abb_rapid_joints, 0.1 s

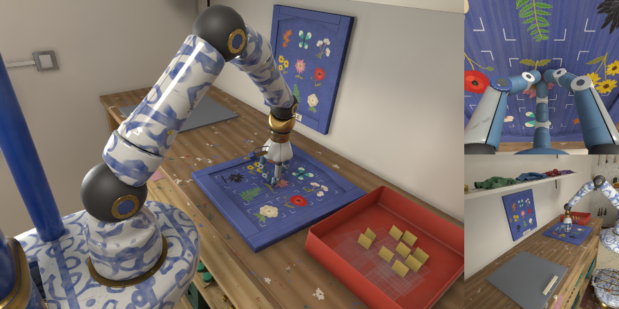R joints -1 37 8 100 -6 44 -44, 536 64 30, 0 2 -100, 55 83 2, 6, tips 0 -10 146, 10 6 146, -9 6 146. Torso joints 494. Base. Camera -29 -462 593, 51 68 -53, 81 -59 3
MoveAbsJ [-1.0,36.9,8.3,99.7,-6.0,43.5,-44.3], vmax, fine, tool0;
g_MoveTo 5.6;
Set_thumb [0.0,-10.0,146.1];
Set_index [9.8,6.1,146.3];
Set_middle [-8.9,6.1,146.2];
Set_torso [493.8];
Set_base [0.0,0.0,0.0];

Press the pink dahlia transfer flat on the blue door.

MoveAbsJ [-0.1,40.4,8.2,93.4,-6.1,46.4,-45.7], vmax, fine, tool0;
g_MoveTo 8.3;
Set_thumb [0.0,-12.3,147.3];
Set_index [9.7,5.3,146.3];
Set_middle [-10.8,6.3,147.2];
Set_base [0.2,-0.1,0.0];
